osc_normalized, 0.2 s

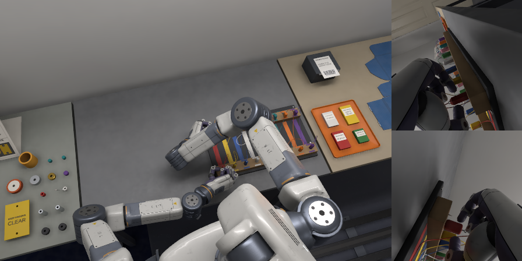R 531 -172 854, -6 -92 -39, 100 -8 5, 13, tips 16 27 107, 17 67 107, 6 43 69, -10 41 60, -22 41 54. L 377 -150 853, 85 -40 -34, 43 90 0, 12, tips 16 -28 106, 17 -66 108, 7 -44 68, -10 -42 60, -21 -41 55. Base. Camera 44 86 1936, 43 -16 -89, -34 -94 0

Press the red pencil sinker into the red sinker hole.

[0.002, 0.059, 0.100, 0.004, 0.005, 0.006, 0.74, 0.006, 0.005, -0.001, 0.004, -0.006, 0.001, 0.000, 0.002, 0.017, 0.000, 0.000, 0.000, 0.003, -0.003, 0.012, -0.044, 0.047, 0.110, 0.007, 0.012, 0.001, 0.78, 0.000, 0.000, 0.000, 0.002, 0.009, -0.001, 0.000, 0.003, 0.021, 0.001, 0.000, 0.018, -0.002, 0.010, 0.021, 0.000, 0.000, 0.000]
